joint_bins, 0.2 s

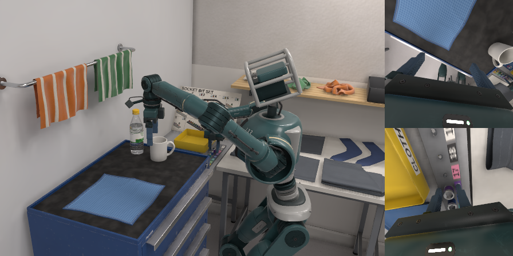R joints 109 111 -122 116 -102 80 115, 259 -502 31, 0 0 -100, -95 30 0, 34. L joints 136 24 -117 72 -50 98 -139, 493 156 384, 0 0 -100, 0 -100 0, 110. Torso joints 361. Base. Camera 255 1513 973, 6 -93 -37, -100 -7 2

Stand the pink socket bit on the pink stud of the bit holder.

128 130 138 131 132 137 127 78 128 128 128 128 128 128 128 255 128 128 128 128
